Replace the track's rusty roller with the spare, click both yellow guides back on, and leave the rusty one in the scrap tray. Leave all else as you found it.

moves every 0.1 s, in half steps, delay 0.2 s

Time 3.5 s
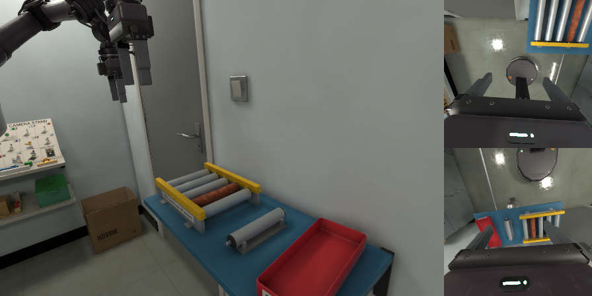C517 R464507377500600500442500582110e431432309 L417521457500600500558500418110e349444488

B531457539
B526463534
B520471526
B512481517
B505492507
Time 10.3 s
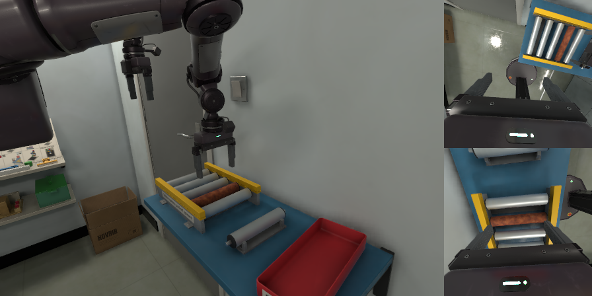C517 R491576422500600500419500441110e495475355 L431521459500600500570500428110e360443479

hold
R500500509500500500460 L500504496500504500460
R504504522500500500460 L502510492500508500460e510496494
R509510543500500500460 L506520488500516500460e515498492
R514514561 L509528482500524500500e522504496
R518520579500500500460 L512538477500530500460
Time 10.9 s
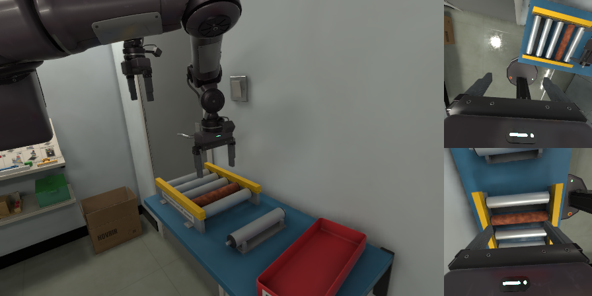C517 R492577425500600500419500441109e494476357 L432522458500600500568500426110e360443478

R521522590500498500460 L515544472500534500460
R521520582 L516546470500536500466
R517516567 L516546470499538497500
R511510544 L516546468499538497500
R505504525 L516546468500536500500
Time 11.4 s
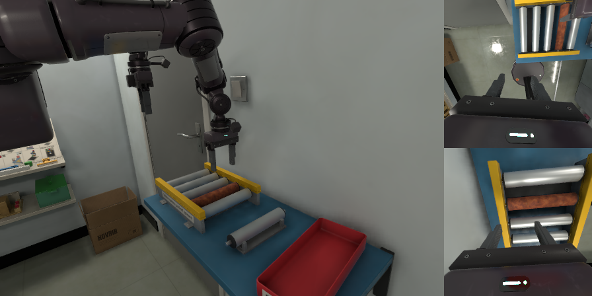C517 R497582446499600499420499440069e486482378 L436533452499600500543501410049e368445477

R502500510 L516546468500536500500e541512485
L518546469501538498500
L518546469501538498500
L518546469500536500500
L516546470500536500500
